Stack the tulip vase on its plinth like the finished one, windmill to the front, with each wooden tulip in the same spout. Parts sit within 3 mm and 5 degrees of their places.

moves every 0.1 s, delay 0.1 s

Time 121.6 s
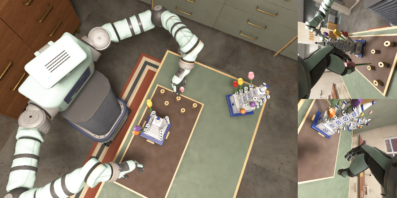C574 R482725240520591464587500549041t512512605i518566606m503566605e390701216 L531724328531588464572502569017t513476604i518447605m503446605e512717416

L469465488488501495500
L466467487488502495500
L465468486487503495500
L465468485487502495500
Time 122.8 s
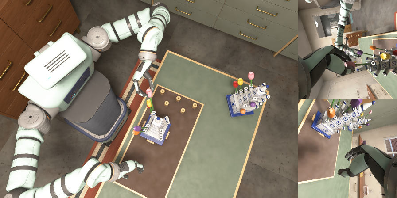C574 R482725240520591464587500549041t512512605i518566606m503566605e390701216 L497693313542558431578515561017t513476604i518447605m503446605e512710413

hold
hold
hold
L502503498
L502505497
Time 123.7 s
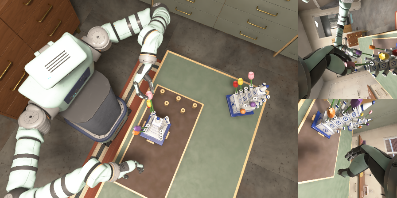C574 R482725240520591464587500549041t512512605i518566606m503566605e390701216 L497695312542558431578515561017t513476604i518447605m503446605e512711413

L502504497
hold
hold
hold
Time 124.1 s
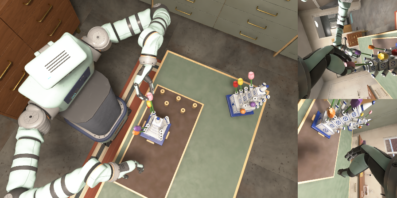C574 R482725240520591464587500549041t512512605i518566606m503566605e390701216 L498696311542558431578515561017t512476604i518447605m503446605e512712413

L502503499
L502505499
L501506499499500500500
L501506499498500500500
L502506499498500500500
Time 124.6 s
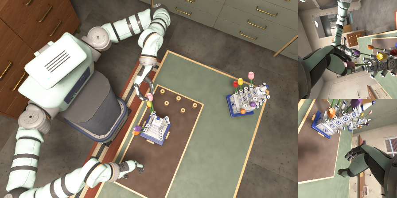C574 R482725240520591464587500549041t512512605i518566606m503566605e390701216 L497697311542557430578516560017t512476604i518447605m503446605e512713414

L502506498
L502505497
L503505497
L503506497
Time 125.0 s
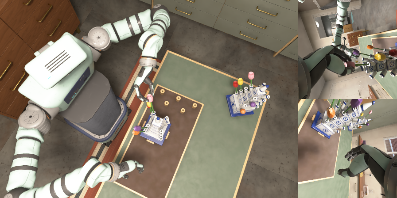C574 R482725240520591464587500549041t512512605i518566606m503566605e390701216 L498699310542556429578517560017t512476604i518447605m503446605e512715414

L502505497
L502505497
L502505497
L502504498
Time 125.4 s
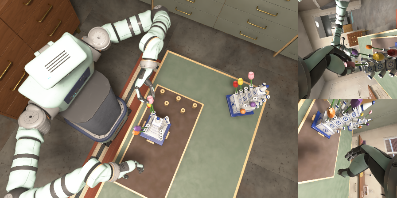C574 R482725240520591464587500549041t512512605i518566606m503566605e390701216 L498701309542556429578517560017t512476604i518447605m503446605e513716413

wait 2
Lt501490497
Lt501495499i500503499m500502499
Lt500501500i500499500m500499500
hold
Lt500502500i500498500m500498500
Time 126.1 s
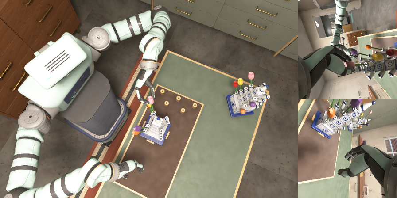C574 R482725240520591464587500549041t512512605i518566606m503566605e390701216 L498702309542556429578517560020t512477604i518446605m503444605e513716413

Lt500502500i500498500m500498500
Lt500503500i500497500m500496500
Lt500504500i500495500m500496500
Lt501503500
